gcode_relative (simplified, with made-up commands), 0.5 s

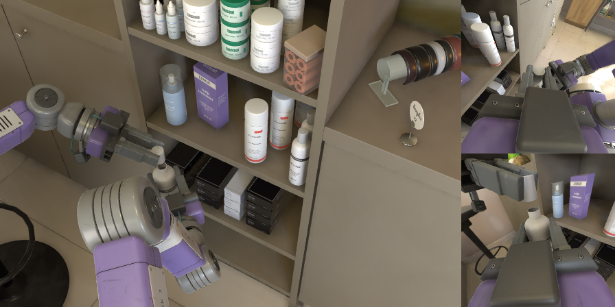R 578 16 120, 84 54 0, 54 -84 0, 44. L 579 27 196, 0 -93 -37, -100 0 0, 23. Camera -69 -290 1039, 62 16 -77, 22 -97 -2

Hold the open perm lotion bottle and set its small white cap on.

T1 G91 G1 X0.0 Y-0.1 Z0.0 A0.0 B0.0 C0.0 S37.9
T2 G91 G1 X-0.2 Y-3.6 Z-4.9 A0.0 B0.0 C0.0 S17.0
